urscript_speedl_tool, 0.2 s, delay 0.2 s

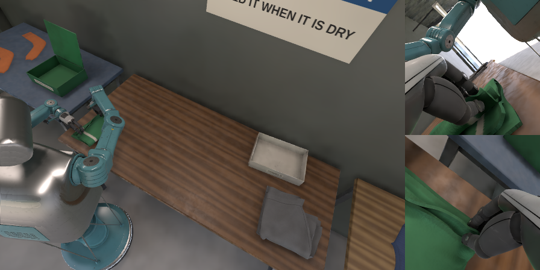R -541 1129 908, 23 96 -18, -75 29 59, 0, tips 17 45 121, 20 58 125, 4 55 124. L -628 1128 768, 57 75 -34, -64 67 38, 1, tips 16 -42 122, 20 -58 126, 2 -57 126. Base. Camera 1166, 8 81 57, 100 -10 0

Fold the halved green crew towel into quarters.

speedl(in_tool([0.000, 0.003, -0.001, 0.00, 0.00, 0.00]), a=5) # right
rq_move(255) # right
set_thumb([0.000, 0.000, 0.000]) # right
set_index([0.000, 0.000, 0.000]) # right
set_middle([0.000, 0.000, 0.000]) # right
speedl(in_tool([0.001, 0.002, 0.002, 0.00, 0.00, 0.00]), a=5) # left
rq_move(255) # left
set_thumb([0.000, 0.000, 0.000]) # left
set_index([0.000, 0.000, 0.000]) # left
set_middle([0.000, 0.000, 0.000]) # left
set_base([0.000, 0.000, 0.00])
